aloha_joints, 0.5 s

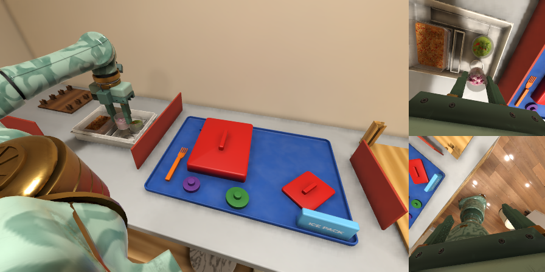R joints 138 40 -94 114 -96 119 -145, 383 -152 293, 0 0 -100, 0 -100 0, 110. L joints 110 113 -94 98 127 -117 62, 260 642 95, 1 -1 -100, 61 -79 1, 41. Torso joints 278. Base. Head 52 40. Camera 144 67 462, 48 60 -64, 78 -62 0
[1.927, 1.974, -1.648, 1.706, 2.213, -2.048, 1.078, 0.37, 2.404, 0.700, -1.643, 1.996, -1.668, 2.076, -2.533, 1.00, 0.278, 0.000, 0.000, 0.000, 0.899, 0.700]

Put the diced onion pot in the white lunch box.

[1.979, 1.987, -1.806, 1.702, 2.093, -1.891, 0.988, 0.01, 2.407, 0.700, -1.642, 1.996, -1.667, 2.079, -2.533, 1.00, 0.277, 0.000, 0.000, 0.000, 0.899, 0.700]
